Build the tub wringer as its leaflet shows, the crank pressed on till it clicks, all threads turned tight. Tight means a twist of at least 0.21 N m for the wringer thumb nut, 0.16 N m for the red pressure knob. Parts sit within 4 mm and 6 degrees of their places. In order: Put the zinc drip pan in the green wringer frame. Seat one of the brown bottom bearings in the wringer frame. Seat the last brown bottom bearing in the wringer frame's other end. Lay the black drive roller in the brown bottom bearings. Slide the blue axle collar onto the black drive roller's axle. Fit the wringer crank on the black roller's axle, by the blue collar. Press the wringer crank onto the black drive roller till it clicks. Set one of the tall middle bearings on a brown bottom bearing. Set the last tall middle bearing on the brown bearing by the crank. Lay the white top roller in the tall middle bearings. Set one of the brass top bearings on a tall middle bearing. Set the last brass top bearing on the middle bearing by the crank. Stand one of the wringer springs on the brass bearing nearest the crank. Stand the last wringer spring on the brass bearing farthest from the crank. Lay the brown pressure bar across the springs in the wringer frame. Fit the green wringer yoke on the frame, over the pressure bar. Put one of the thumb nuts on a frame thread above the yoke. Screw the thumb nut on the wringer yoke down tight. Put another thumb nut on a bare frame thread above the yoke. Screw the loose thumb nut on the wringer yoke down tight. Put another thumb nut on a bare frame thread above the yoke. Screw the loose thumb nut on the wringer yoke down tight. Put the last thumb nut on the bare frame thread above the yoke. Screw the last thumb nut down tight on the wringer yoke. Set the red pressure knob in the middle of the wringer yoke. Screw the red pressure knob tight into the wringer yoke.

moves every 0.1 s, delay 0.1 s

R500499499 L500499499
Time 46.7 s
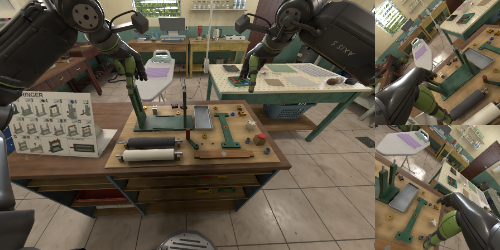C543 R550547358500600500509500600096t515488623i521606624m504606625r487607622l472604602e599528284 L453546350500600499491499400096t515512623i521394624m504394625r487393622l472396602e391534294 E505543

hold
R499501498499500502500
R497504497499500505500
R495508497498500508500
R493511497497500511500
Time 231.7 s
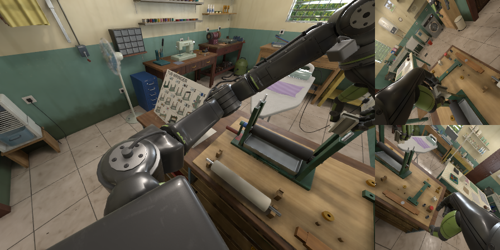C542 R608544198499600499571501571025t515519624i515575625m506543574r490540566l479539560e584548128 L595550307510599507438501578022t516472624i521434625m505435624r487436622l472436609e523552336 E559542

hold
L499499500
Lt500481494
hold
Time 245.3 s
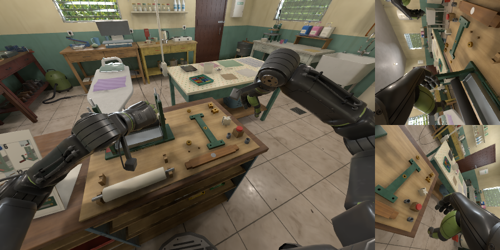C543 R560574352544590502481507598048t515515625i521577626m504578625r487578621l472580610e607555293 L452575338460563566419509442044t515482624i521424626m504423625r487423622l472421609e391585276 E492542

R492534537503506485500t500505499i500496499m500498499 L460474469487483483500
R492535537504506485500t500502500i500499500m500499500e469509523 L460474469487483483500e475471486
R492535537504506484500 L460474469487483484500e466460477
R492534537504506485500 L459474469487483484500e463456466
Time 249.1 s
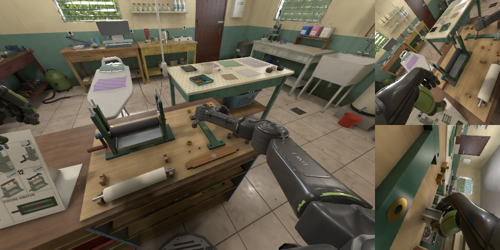C543 R554619392584554495506500600023t515529624i521567625m504567625r487564622l472566609e562574314 L403546297500600499488499401044t515482624i521424626m504423625r487423622l472421609e363552236 E492542

Rt503528489
Rt503526490i499482494r500499500
Rt502524491i500482494
Rt502522492i500484495m500491497
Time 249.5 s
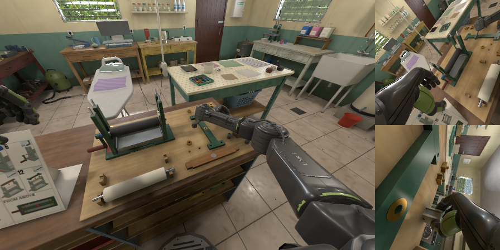C543 R554619392584554495506500600021t515531623i520567625m504567625r487562622l472564609e562574314 L403546297500600499488499401044t515482624i521424626m504423625r487423622l472421609e363552236 E492542

R501495499t502519494i500486496m500492498
R500486499500499500500t502518494
R494476497500496500500t501517494i500487496m500493497
R483469492500489500500t501517495
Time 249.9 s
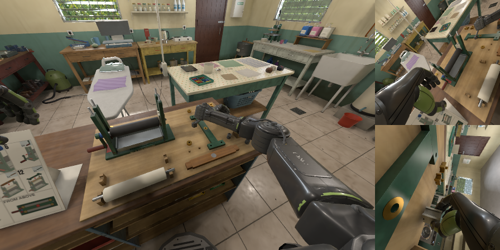C543 R554617392584554495505501600022t516530624i521567625m504567626r487561622l472563609e562573314 L403546297500600499488499401044t515482624i521424626m504423625r487423622l472421609e363552236 E492542

R473465488500483500500t501516496i499488497m500494498
R468463487501480500500t501516495e516483500
R466463487501479500500t501518495e513482500
R466464486500479500500t501517495e510483500
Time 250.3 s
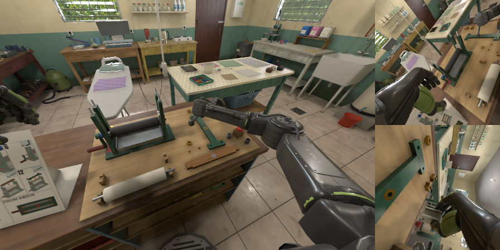C543 R543603389583554515483500599022t515529624i521566625m504567625r487561622l472563609e569566314 L403546297500600499488499401044t515482624i521424626m504423625r487423622l472421609e363552237 E492542

R466463486500479500500e510482499
R467463487500478500500t501515496i500489497
R467463487500478501500
R467463487500479501500t501514496i500490497
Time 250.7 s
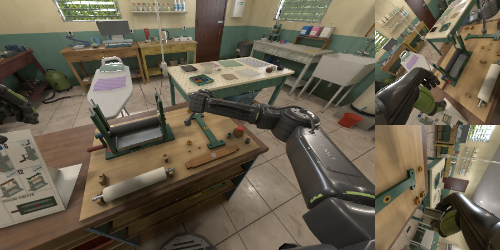C543 R528587385574554540452500588022t515529624i521566626m504567625r487561622l472563609e574558314 L403546297500600499488499401044t515482624i521424626m504423625r487423622l472421609e363552237 E492542

R468463487501479500500
R468463487501478500500t501514496
R468463487500478500500
R468462487500478501500e501482499
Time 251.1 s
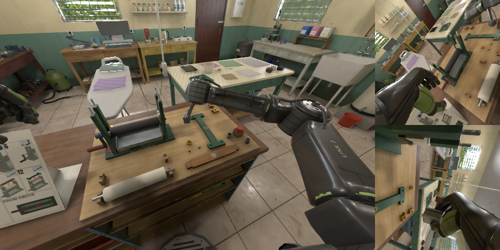C543 R512572381557554562426499568022t515529624i521566625m504567625r487561622l472563609e575552314 L403546297500600499488499401044t515482624i521424626m504423625r487423622l472421609e363552237 E492542

R467463487501478501500e500482499
R468464488501479501500
R468464488500479501500
R470464489500479500500
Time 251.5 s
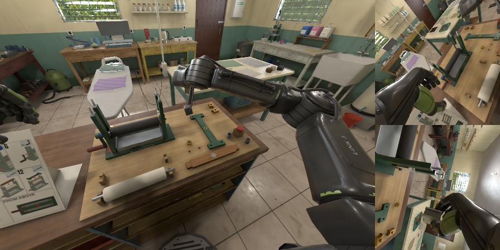C543 R496556376533554577409498541022t515529624i521566625m504567625r487561622l472563609e574545314 L403546297500600499488499401044t515482624i521424626m504423625r487423622l472421609e363552237 E492542

R472466490501480500500
R479473491501484501500
R487482494500490501500
R495492497
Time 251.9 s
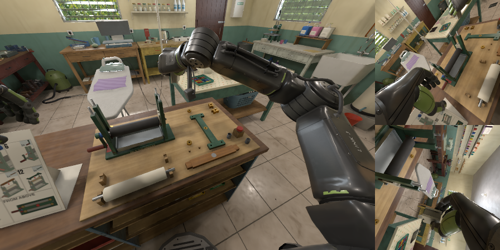C543 R483543373510553584401498513022t515529624i521566625m504567625r487561622l472563609e572539314 L403546297500600499488499401044t515482624i521424626m504423625r487423622l472421609e363552237 E492542

hold
hold
hold
B500500507
B500500519
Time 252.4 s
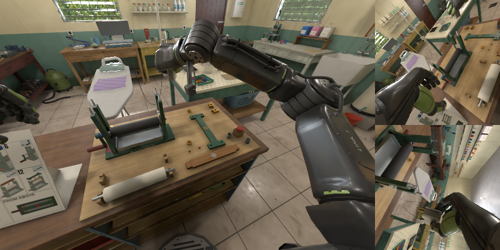C543 R481541372507554584401498510022t515529624i521566625m504567625r487561622l472563609e571539314 L403546297500600499488499401044t515482624i521424626m504423625r487423622l472421609e363552237 E492542

R501499498500499500500 B501501534
B501501547
R500498499 B501501558
B501501567
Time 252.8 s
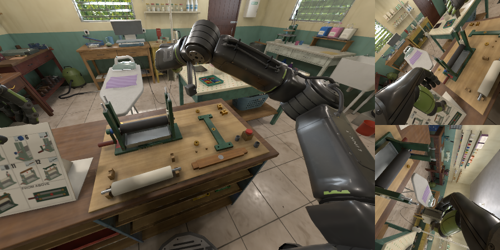C543 R481541372506554584400498509022t515529624i521566625m504567625r487561622l472563609e571539314 L402546297500600499488499401044t515482624i521424626m504423625r487423622l472421609e363552237 E492542

B501501571
B501501573
B501501571
R502499499 B502501567
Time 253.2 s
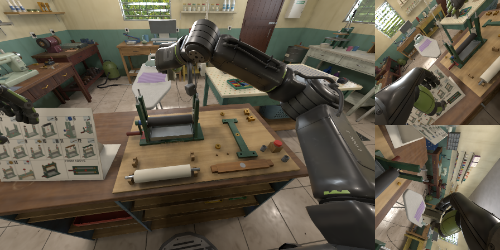C543 R481541372507554584400498509022t515529624i521566625m504567625r487561622l472563609e571539314 L403546297500600499488499401044t515482624i521424626m504423625r487423622l472421609e363552237 E492542

B501500559
B501500548
B501500535
B501501520
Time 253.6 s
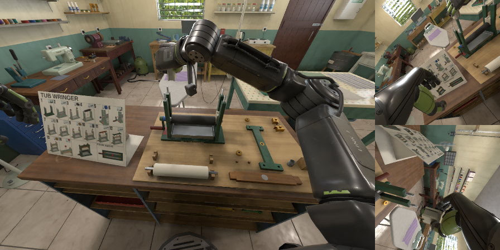C543 R481541372507554584400498509022t515529624i521566625m504567625r487561622l472563609e571539314 L403546297500600499488499401044t515482624i521424626m504423625r487423622l472421609e363552237 E492542

hold
hold
hold
hold
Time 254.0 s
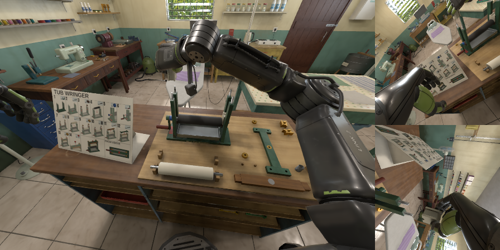C543 R482541372507554584400498509022t515529624i521566625m504567625r487561622l472563609e571539314 L403546297500600499488499401044t515482624i521424626m504423625r487423622l472421609e363552237 E492542

hold
hold
R501510499501501500500
R501521500501502500500
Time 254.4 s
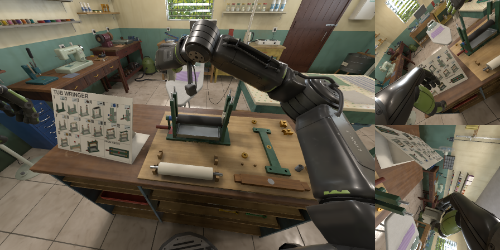C543 R481541372507554584400498509022t515529624i521566625m504567625r487561622l472563609e571539314 L403546297500600499488499401044t515482624i521424626m504423625r487423622l472421609e363552237 E492542

R501528500500502499500
R501527499501502499500
R501525499501501500500
R501521499
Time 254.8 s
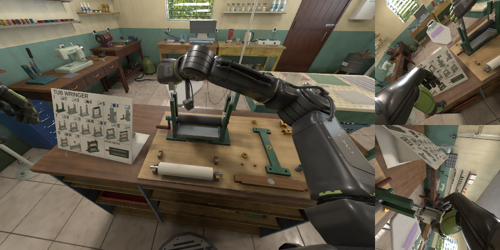C543 R481553372510553584401499512022t515529624i521566625m504567625r487561622l472563609e572545314 L403546297500600499488499401044t515482624i521424626m504423625r487423622l472421609e363552237 E492542

R501511499
hold
hold
R502499498t502514496i499490497
R502499499
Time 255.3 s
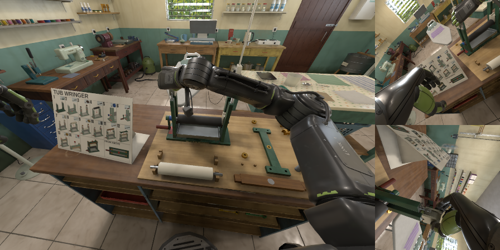C543 R481558372510553585401499512022t515529624i521566625m504567625r487561622l472563609e572548315 L403546297500600499488499401044t515482624i521424626m504423625r487423622l472421609e363552237 E492542

R502502499
R501507499
R501510499
R501511499
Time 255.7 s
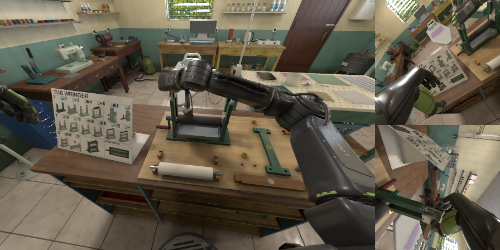C543 R481560372510553584401499512022t516529624i521566625m504566625r487561622l472563609e572549315 L403546297500600499488499401044t515482624i521424626m504423625r487423622l472421609e363552237 E492542

R501508499
hold
hold
hold
R501507499
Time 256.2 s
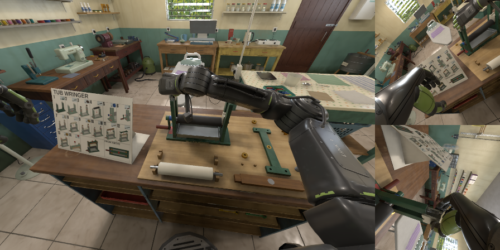C543 R481563372509553585401499512022t516529624i521566625m504566625r487561622l472563609e573551315 L403546297500600499488499401044t515482624i521424626m504423625r487423622l472421609e363552237 E492542

R501515499501500500500
R501520499507500499500
R500520498513500499500
R500525498512500499500e502521498
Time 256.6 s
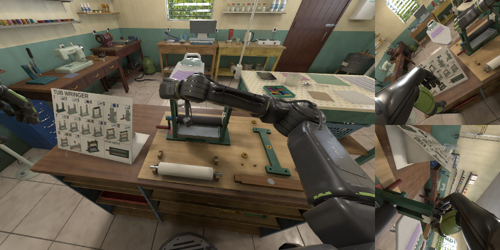C543 R481568372510549587401499512022t516529624i521566625m504566625r487561622l472563609e573555314 L403546297500600499488499401044t515482624i521424626m504423625r487423622l472421609e363552237 E492542

R500528498507500499500
R501530499
R501530499
R501528499
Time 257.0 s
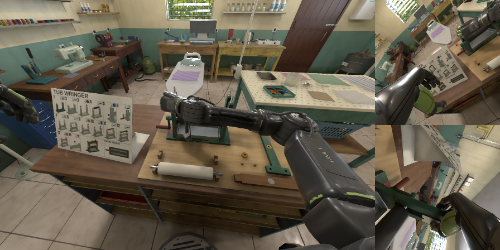C543 R481580372510539592401499512022t516529624i521566625m504566625r487561622l472563609e574564313 L403545297500600499488499401044t515482624i521424626m504423625r487423622l472421609e363552238 E492542

R501524499
R501519499
R501513499t500511497i499493498m501496498
R501505499t500504499i500498499m500499499
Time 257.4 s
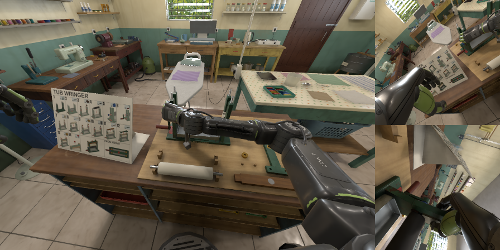C543 R481591372510539592401499512022t516529624i521566625m504566625r487561622l472563609e574571312 L403545297500600499488499401044t515482624i521424626m504423625r487423622l472421609e363552237 E492542

R501501499t500499500i500501500m500501500r500501500l500501500
Rt500497500i500503500m500503500r500504500l500504500
Rt500495500i500505500m500505500r500506500l500506500
Rt500494500i500506500m500505500r500510500l500510500
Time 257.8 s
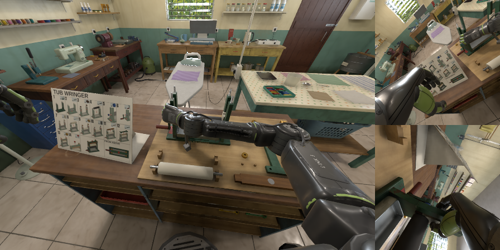C543 R481593372510539592401499512026t516526624i521568625m504568625r487562622l472565609e574573312 L403545297500600499488499401044t515482624i521424626m504423625r487423622l472421609e363552237 E492542

Ri500503500r500508500
Rt500498500
Rr500502500
hold
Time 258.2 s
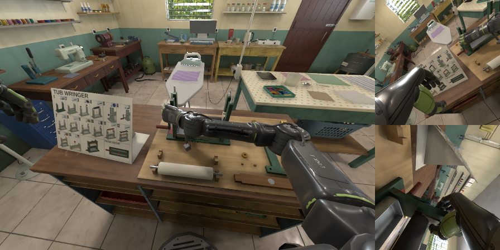C543 R481592372510539592401499512036t515521624i521572625m504573625r487572622l472574609e574573312 L403545297500600499488499401044t515482624i521424626m504423625r487423622l472421609e363552237 E492542

hold
hold
R500494488t500496500i500504500m500504500r500504500l500504500
R498489476
